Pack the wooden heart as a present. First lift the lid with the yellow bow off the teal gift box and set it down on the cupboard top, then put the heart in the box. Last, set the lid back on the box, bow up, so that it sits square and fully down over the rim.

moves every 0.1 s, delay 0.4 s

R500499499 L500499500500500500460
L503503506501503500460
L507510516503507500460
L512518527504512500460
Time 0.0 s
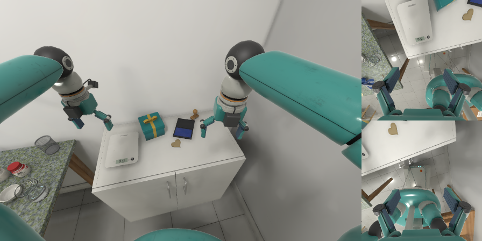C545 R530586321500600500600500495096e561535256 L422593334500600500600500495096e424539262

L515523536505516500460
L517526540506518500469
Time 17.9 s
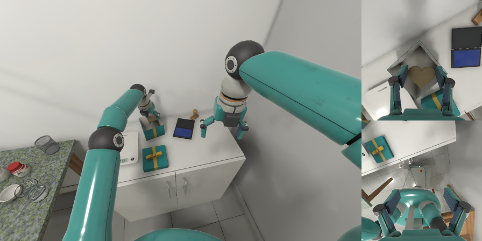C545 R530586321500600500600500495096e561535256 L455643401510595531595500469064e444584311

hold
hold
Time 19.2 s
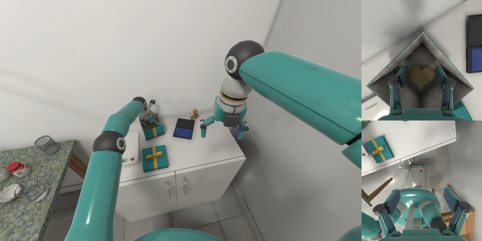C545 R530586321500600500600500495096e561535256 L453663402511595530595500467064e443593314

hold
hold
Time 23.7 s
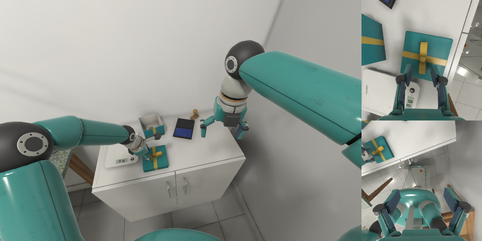C545 R530586321500600500600500495096e561535256 L458657346518595524538515409039e428551285

hold
L500498499500501500471
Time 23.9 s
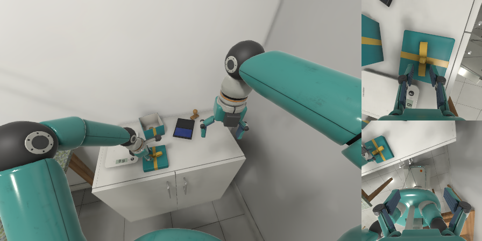C545 R530586321500600500600500495096e561535256 L458660346518595524538515409038e428552286

hold
L500499500500500500500
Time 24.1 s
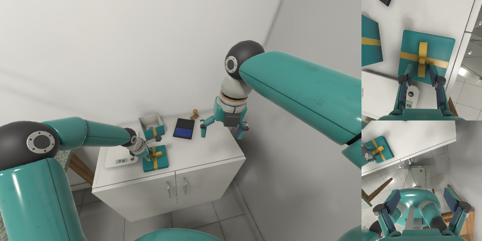C545 R530586321500600500600500495096e561535256 L458660346518595524538516409038e428552286

L500499500
hold
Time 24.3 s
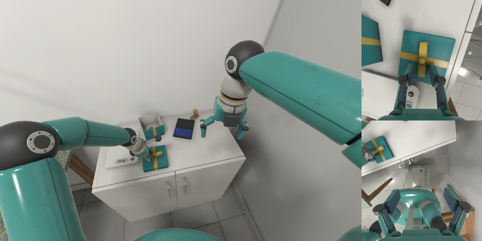C545 R530586321500600500600500495096e561535256 L458660346518595524538515409038e428552286

hold
hold
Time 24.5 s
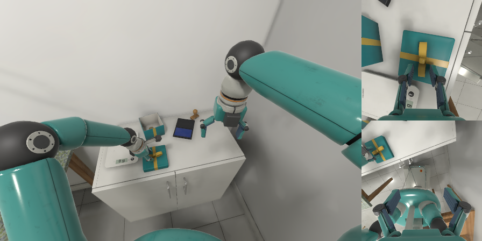C545 R530586321500600500600500495096e561535256 L458660346518595524537516409036e428552286

hold
hold
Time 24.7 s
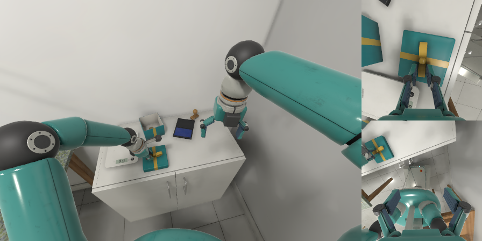C545 R530586321500600500600500495096e561535256 L458660346518595524538515409016e428552286

hold
L500488500
L499476501501499500500
L499463506501497500500
L498456513502495499500
